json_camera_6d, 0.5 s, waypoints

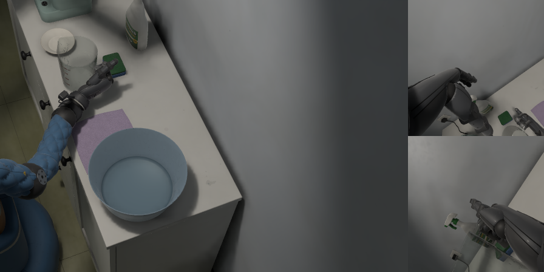R -315 -240 1833, -5 -96 27, 99 -1 16, 0, tips 69 94 79, 25 42 59, 6 45 57, -14 42 48. L -250 -404 1564, -12 52 85, -90 29 -31, 96, tips 17 13 122, 29 -106 123, 6 -107 125, -18 -107 121. Camera 1592, 12 -52 -85
{"right": {"position": [-0.315, -0.240, 1.833], "rotation": [0.148, -0.278, -0.949, 0.988, -0.007, 0.156], "gripper": 0.000, "thumb": [0.069, 0.094, 0.079], "index": [0.025, 0.042, 0.059], "middle": [0.006, 0.045, 0.057], "ring": [-0.014, 0.042, 0.048]}, "left": {"position": [-0.250, -0.404, 1.564], "rotation": [0.411, 0.803, -0.432, -0.903, 0.295, -0.311], "gripper": 0.096, "thumb": [0.017, 0.013, 0.122], "index": [0.029, -0.106, 0.123], "middle": [0.006, -0.107, 0.125], "ring": [-0.018, -0.107, 0.121]}}

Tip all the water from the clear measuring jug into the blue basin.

{"right": {"position": [-0.315, -0.241, 1.832], "rotation": [0.148, -0.281, -0.948, 0.988, -0.007, 0.156], "gripper": 0.000, "thumb": [0.066, 0.095, 0.079], "index": [0.025, 0.043, 0.058], "middle": [0.006, 0.047, 0.055], "ring": [-0.014, 0.044, 0.047]}, "left": {"position": [-0.250, -0.405, 1.564], "rotation": [0.411, 0.803, -0.432, -0.904, 0.296, -0.310], "gripper": 0.096, "thumb": [0.017, 0.013, 0.122], "index": [0.029, -0.106, 0.123], "middle": [0.006, -0.107, 0.125], "ring": [-0.018, -0.107, 0.121]}}
